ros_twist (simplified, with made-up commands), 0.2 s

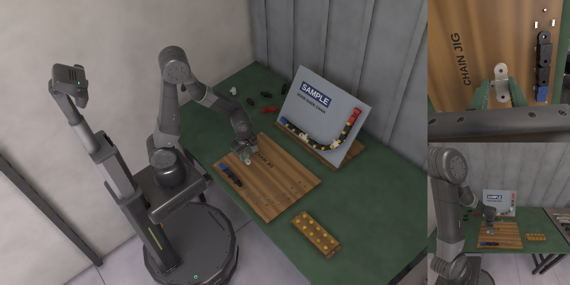R 356 -191 75, 0 1 -100, -100 3 0, 31. Base. Camera -204 -1047 1393, 29 59 -76, 80 -59 -15

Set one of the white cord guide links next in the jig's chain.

twist: {linear: {x: -0.202, y: -0.195, z: 0.002}, angular: {x: -0.01, y: -0.04, z: 0.03}}
gripper: {position: 0.023}
cmd_vel: {linear: {x: 0.000, y: 0.000}, angular: {z: 0.00}}
